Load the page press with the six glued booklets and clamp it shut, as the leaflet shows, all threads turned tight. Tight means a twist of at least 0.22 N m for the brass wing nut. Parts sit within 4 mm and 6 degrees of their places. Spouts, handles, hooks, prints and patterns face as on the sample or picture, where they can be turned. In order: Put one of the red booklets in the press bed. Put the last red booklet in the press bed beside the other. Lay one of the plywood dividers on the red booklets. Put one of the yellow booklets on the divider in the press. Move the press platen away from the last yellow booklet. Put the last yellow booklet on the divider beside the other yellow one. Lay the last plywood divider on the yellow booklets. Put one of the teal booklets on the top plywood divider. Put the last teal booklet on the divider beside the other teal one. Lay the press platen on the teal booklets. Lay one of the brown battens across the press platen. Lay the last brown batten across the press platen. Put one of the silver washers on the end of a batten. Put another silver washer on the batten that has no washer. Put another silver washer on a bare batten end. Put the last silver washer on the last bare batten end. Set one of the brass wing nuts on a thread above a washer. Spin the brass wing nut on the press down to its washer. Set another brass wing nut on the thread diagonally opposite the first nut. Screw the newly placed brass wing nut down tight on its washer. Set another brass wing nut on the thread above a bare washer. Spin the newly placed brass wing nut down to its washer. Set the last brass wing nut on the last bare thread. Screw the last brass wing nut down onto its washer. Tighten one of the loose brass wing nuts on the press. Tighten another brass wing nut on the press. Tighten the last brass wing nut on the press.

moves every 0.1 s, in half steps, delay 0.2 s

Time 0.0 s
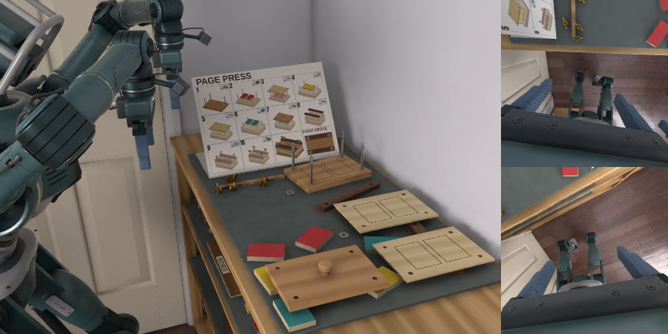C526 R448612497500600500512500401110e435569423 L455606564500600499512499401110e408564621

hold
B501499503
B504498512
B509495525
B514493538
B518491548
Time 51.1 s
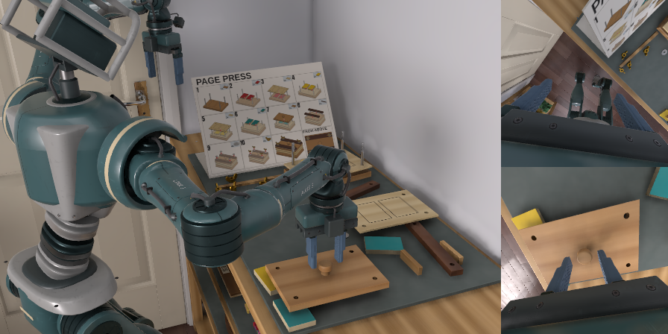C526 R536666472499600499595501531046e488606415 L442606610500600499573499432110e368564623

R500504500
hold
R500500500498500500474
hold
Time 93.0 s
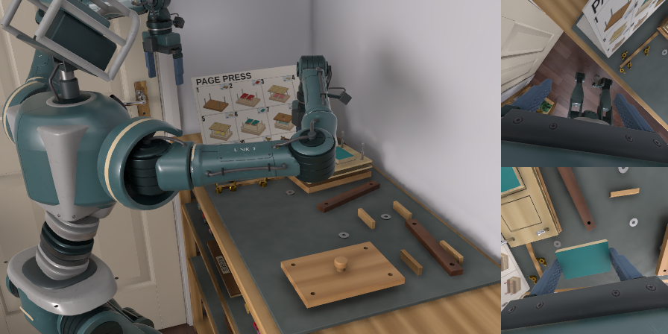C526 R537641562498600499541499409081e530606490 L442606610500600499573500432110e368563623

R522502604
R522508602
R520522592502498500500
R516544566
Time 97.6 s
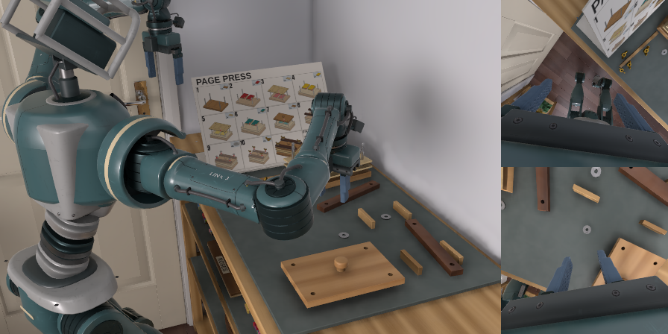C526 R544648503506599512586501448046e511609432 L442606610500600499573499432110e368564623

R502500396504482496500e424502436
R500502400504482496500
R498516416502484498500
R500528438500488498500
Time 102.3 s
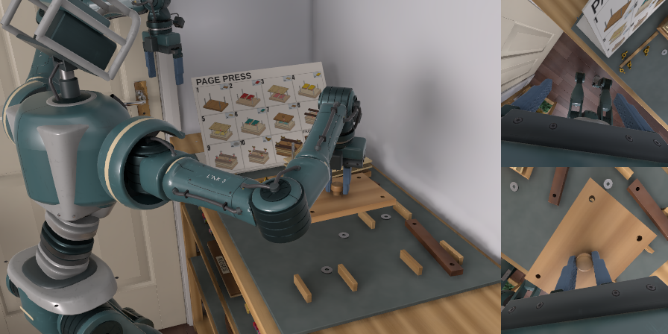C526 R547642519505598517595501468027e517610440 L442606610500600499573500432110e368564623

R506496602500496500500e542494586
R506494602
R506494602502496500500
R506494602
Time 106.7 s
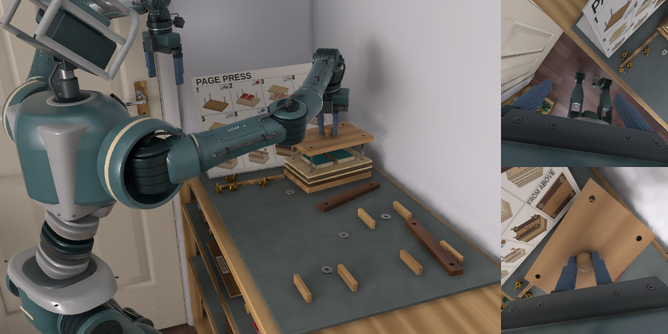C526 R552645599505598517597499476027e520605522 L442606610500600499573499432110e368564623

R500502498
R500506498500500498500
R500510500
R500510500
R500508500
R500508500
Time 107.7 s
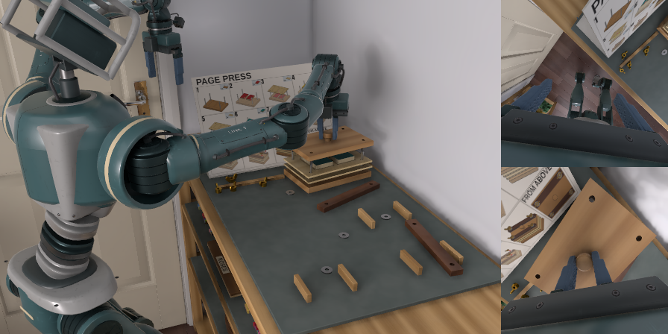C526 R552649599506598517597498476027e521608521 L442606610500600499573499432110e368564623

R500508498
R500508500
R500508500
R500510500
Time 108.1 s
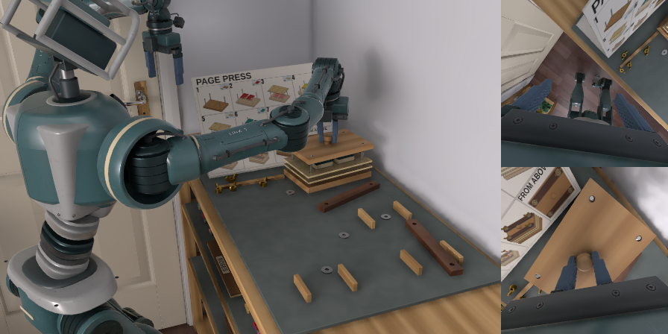C526 R552651599506598517597498477027e521609520 L442606610500600499573499432110e368564623

R500510500
R500508500
R500508500
R500508498
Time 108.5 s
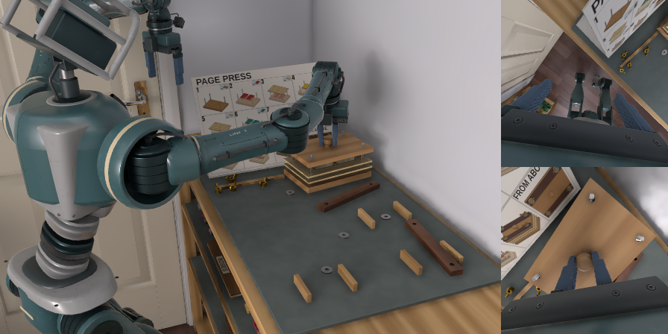C526 R552654599506598517597498477027e521610520 L442606610500600499573499432110e368564623

R500506498
R500506500
R500506500
R500504500498500500510
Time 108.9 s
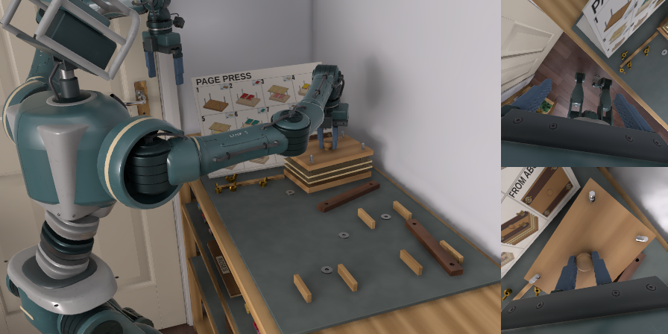C526 R552656599506598517597498477027e521611520 L442606610500600499573499432110e368564623

R500500500498500500509
hold
hold
hold
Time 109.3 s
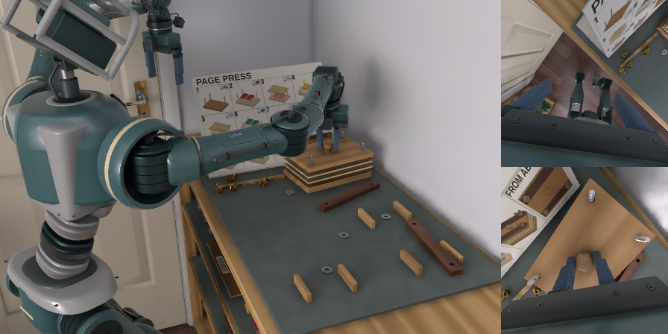C526 R552656599506598516597498476036e521611521 L442606610500600499573499432110e368564623

hold
R498486500
R496468496
R490452482502500500500
R484448462
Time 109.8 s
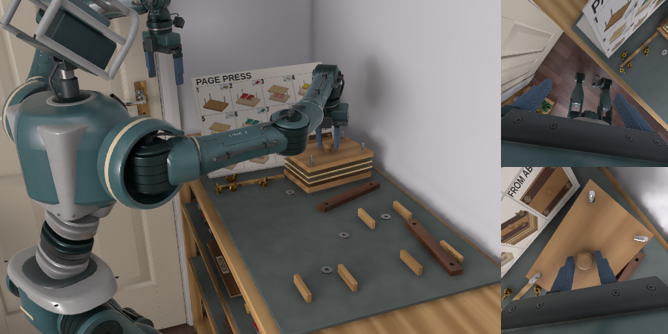C526 R551652598506598516597498477036e521610520 L442606610500600499573499432110e368564623

R474462434e532490420
R466476414e534498400
R462484404e528506394
R460484404e520504402
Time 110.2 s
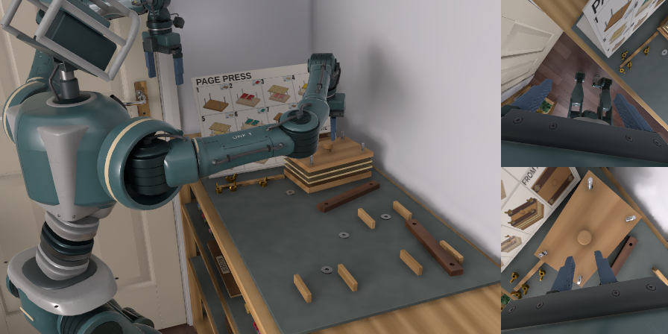C526 R547645586507598517597498476036e527608505 L442606610500600499573499432110e368564623

R460488404e512504406
R460486404e504498404
R460488404
R462486404
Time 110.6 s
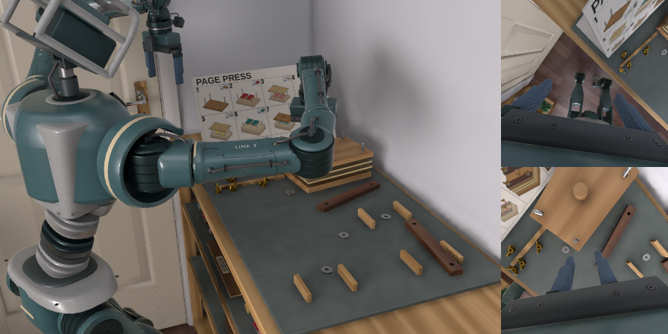C526 R538641565507598518597498476036e530608483 L442606610500600499573499432110e368564623

R460484404
R460486404
R462486404
R462486408
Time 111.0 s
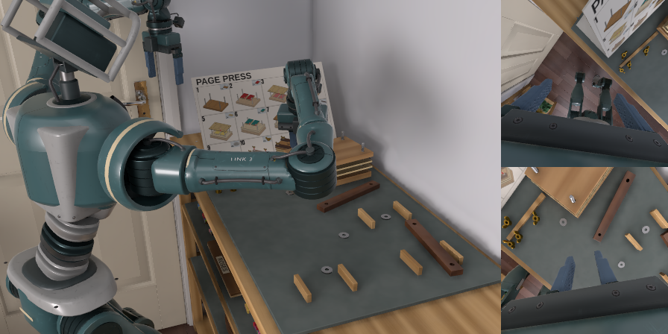C526 R529637541507598517597498476036e527609463 L442606610500600499573499432110e368564623

R466488420
R474490436e470492438
R482494456
R490496474
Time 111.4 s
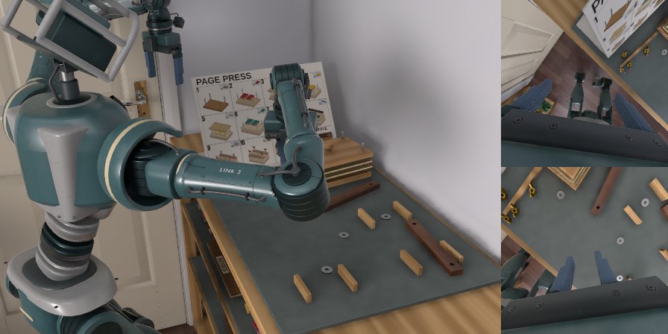C526 R522635525507598517597498476036e521608447 L442606610500600499573499432110e368564623

R496500488
hold
R500500500
hold
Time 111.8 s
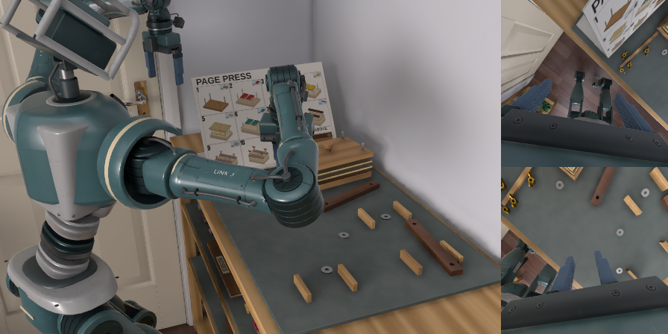C526 R521635523506598517597498476036e519608443 L442606610500600499573499432110e368564623

B500500501
R500500500 B503504511
B507510529
B511516545
B512519553
B512518551
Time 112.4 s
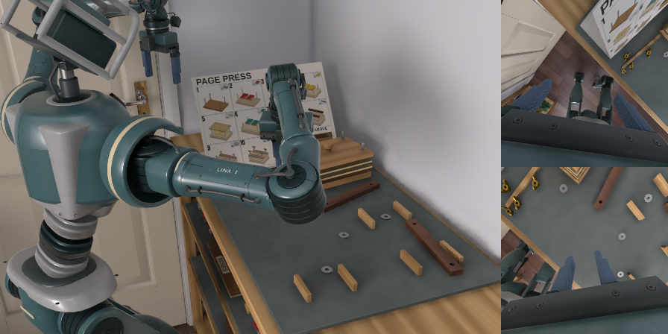C526 R520635533505598518598498482036e523608457 L436606615500600500577500436110e359564625

B509513540
B505506521
hold
hold
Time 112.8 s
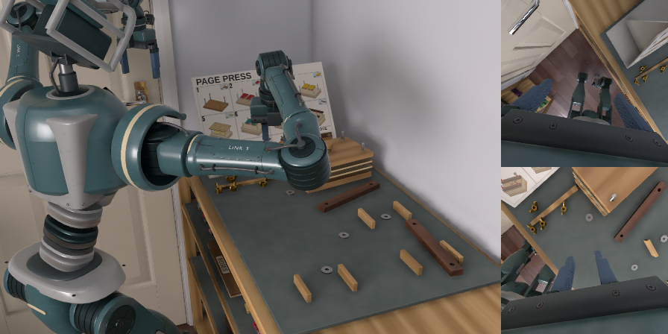C526 R514635557503598517600498496036e527608479 L419606628500600499585499447110e344564626

hold
hold
hold
hold
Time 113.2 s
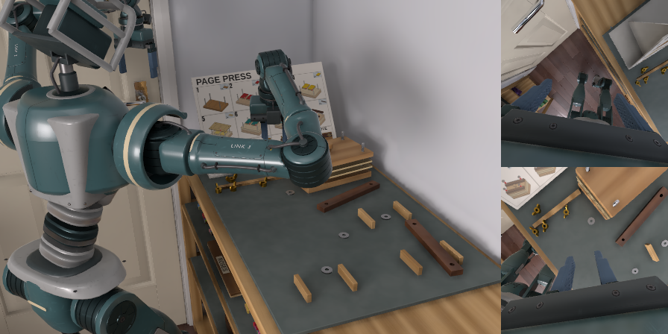C526 R514635557503598518600498495036e527608478 L419606627500600499585499447110e345564626

R514508502498506500510
R530516504498516502500
R552530508496528504500
R572540512492536504500
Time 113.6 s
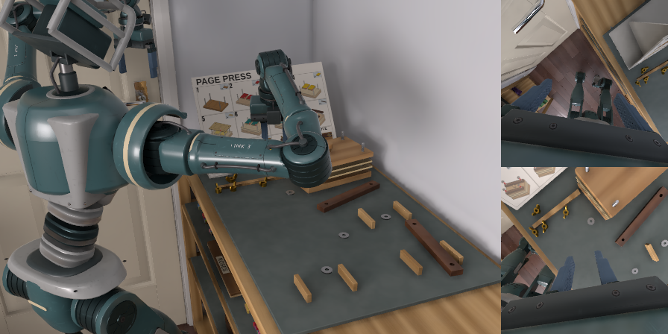C526 R517636557503599517599499490046e527608478 L419606627500600499585499447110e345564626

R584546514492542504500
R588548516492544504500
R588550514492546504500
R588550514492546504500
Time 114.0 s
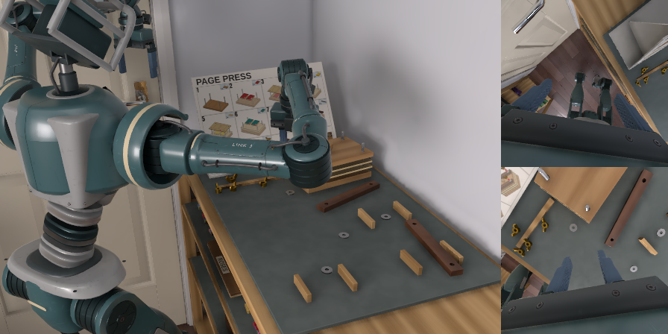C526 R532644560503599511594501465046e529610482 L419606627500600499585499447110e345564626

R588550514492546506500
R586548514492544504500
R576544514492540502500
R562540512494534502500
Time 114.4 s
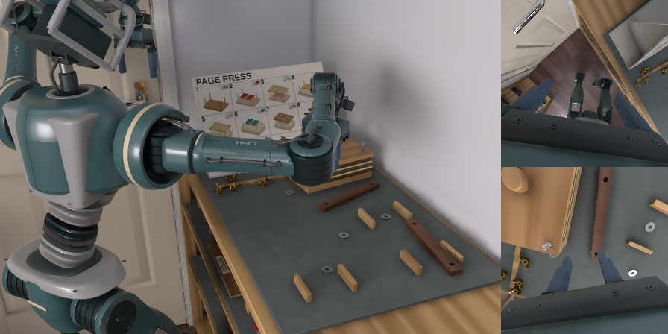C526 R551655563501600503576501435046e531613491 L419606627500600499585499447110e345564626

R540536508498520502500
R518530504500508500500
R506518502
hold
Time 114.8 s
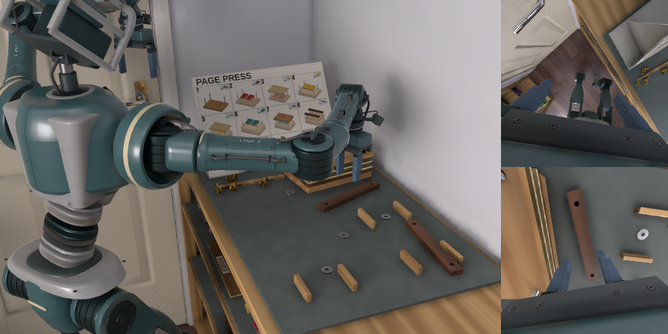C526 R562664565500600499562499421046e531615497 L419606627500600499585499447110e345564626

R500500500500500500500
hold
hold
R500514500
R500530498e500498496
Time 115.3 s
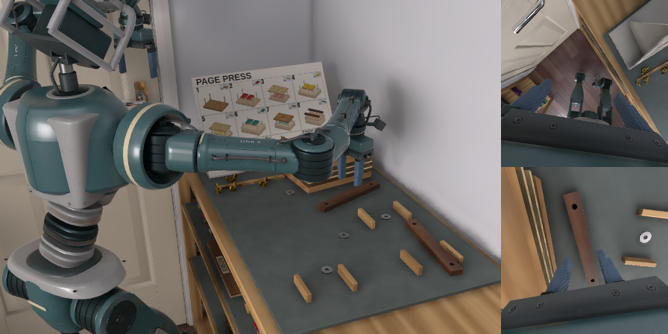C526 R562665565500600499561499421046e531615497 L419606627500600499585499447110e345564626

R500544498498502500500e500506502
R502548498e500514504
R500542500e500512504
R502526500e500506502
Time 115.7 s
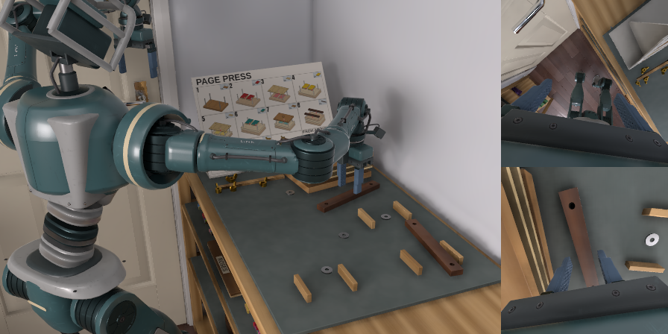C526 R562675564500600498561498420046e531617497 L419606627500600499585499447110e345563626

R500512500
hold
hold
R500500500500500500477
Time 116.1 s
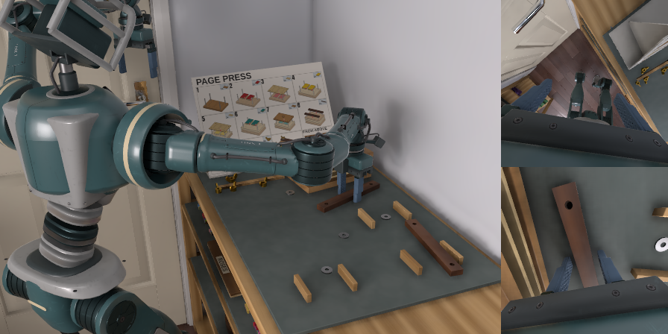C526 R562678565500600498561499421046e531618497 L419606627500600499585499447110e345563626

hold
hold
hold
hold
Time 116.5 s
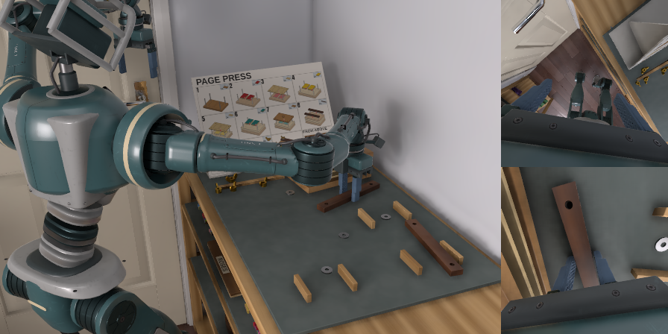C526 R562678565500600498561499420028e531618497 L419606627500600499585499447110e345563626

hold
R500500500500500500494
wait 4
R500484500
R500468500
R500446500
R500432500500500502500
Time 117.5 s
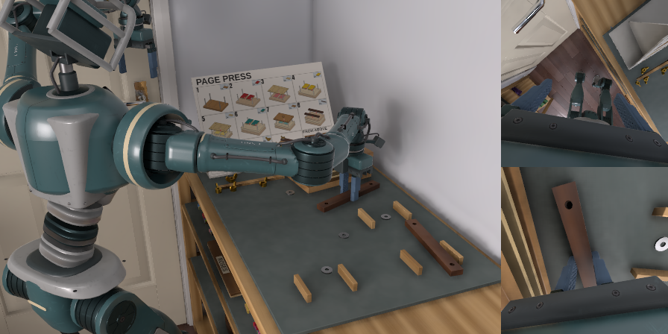C526 R562674565500600498561499421027e531617497 L419606627500600499585499447110e345563626

R500424500
R498424500
R496424506
R494428516
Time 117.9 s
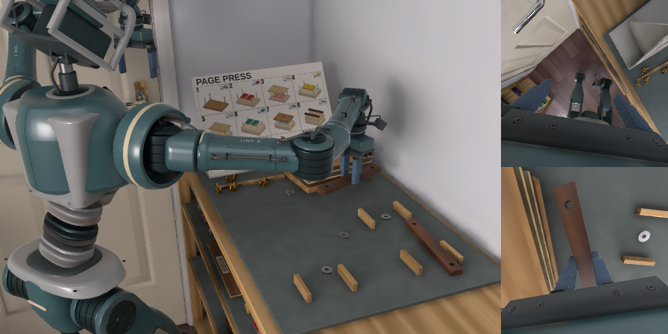C526 R562661565499600498561499421027e532613497 L419606627500600499585499447110e345563626

R488434534502504500500e502476536 Le502500500
R480444552502506500500e502474550
R472462572500508500500
R468478588500510500500
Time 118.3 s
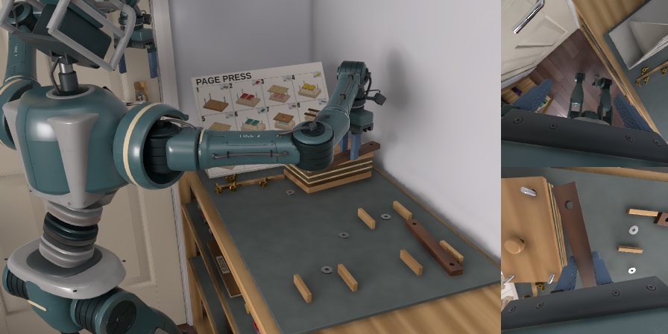C526 R561645570499600499559500419027e532608505 L419606627500600499585500447110e345563626

R468492596500512500500
R468498596500512500500
R466500594500512500500
R466502592500512500500
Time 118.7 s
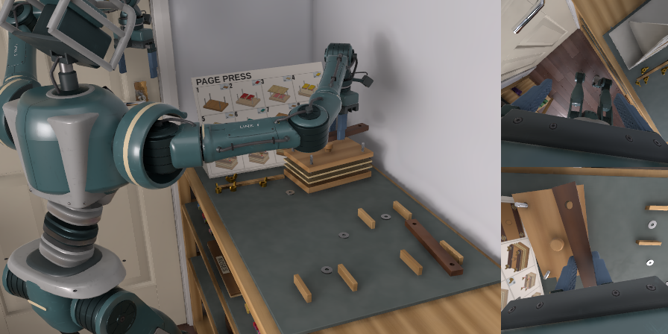C526 R553641591499600498552499414027e530607523 L419606627500600499585500447110e345563626

R472512578502510500500
R480524558502506500500
R490532530500504500500
R496530512
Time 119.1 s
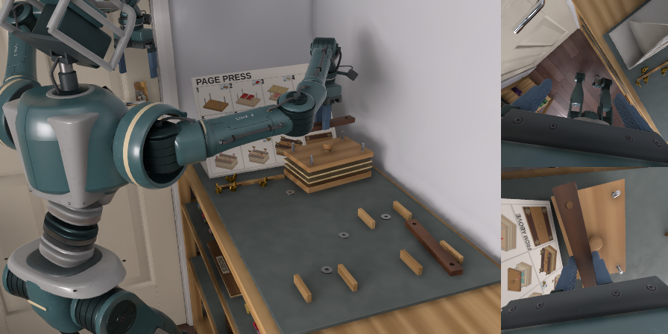C526 R547643607499600499546500411027e524606539 L419606627500600499585499447110e345563626

R500520502
hold
hold
hold
